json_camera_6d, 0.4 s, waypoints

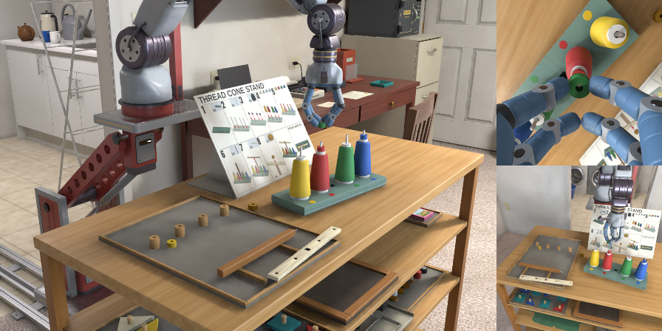R 190 -118 1423, 0 95 31, -100 -3 9, 16, tips 18 -15 146, 18 16 147, -18 9 144, -18 -7 144. Base. Camera 564, 0 -95 -32
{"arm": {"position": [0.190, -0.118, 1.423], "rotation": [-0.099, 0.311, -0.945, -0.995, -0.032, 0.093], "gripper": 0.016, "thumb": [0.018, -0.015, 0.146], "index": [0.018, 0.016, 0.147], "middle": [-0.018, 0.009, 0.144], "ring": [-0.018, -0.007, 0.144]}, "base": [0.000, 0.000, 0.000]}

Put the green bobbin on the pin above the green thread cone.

{"arm": {"position": [0.262, -0.129, 1.512], "rotation": [0.000, 0.315, -0.949, -1.000, 0.004, 0.001], "gripper": 0.000, "thumb": [0.018, -0.010, 0.144], "index": [0.018, 0.009, 0.144], "middle": [-0.018, 0.009, 0.144], "ring": [-0.018, -0.007, 0.144]}, "base": [0.000, 0.000, 0.000]}
